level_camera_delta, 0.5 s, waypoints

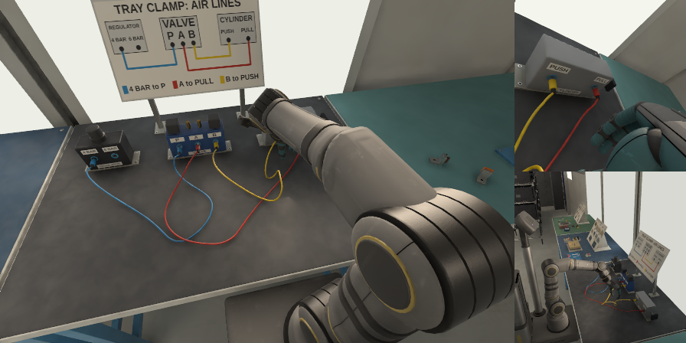R 81 439 452, 0 100 0, 63 0 77, 29, tips 13 19 104, 18 60 105, 3 61 105. Base. Head -12 49. Camera 554, 0 75 66, 100 0 0

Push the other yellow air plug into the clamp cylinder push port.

R501497494500494500501t500500500i500500500m500500500 B500500500
